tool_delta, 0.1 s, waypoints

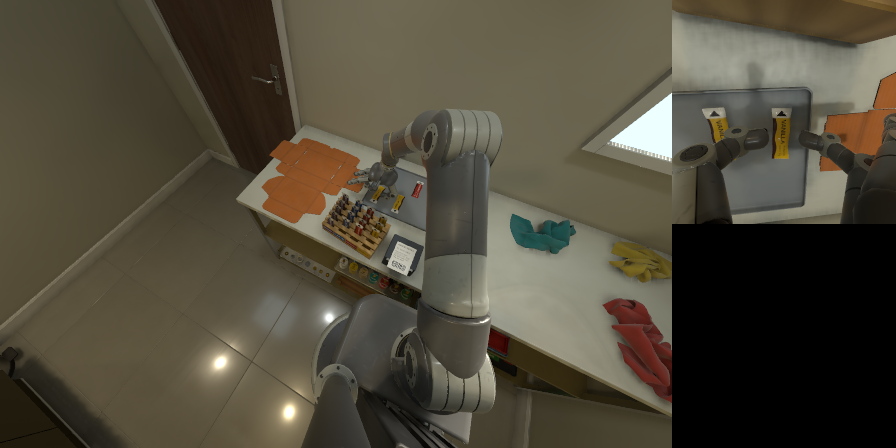R 181 801 620, -7 100 5, -84 -9 53, 35, tips 0 -30 158, 30 125 157, 0 28 161, -30 125 157. Base. Camera 1659, 0 87 50, 100 0 0

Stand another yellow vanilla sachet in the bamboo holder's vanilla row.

R501499522500499499499t500501500i500499501m500500500r500500500 B500500500
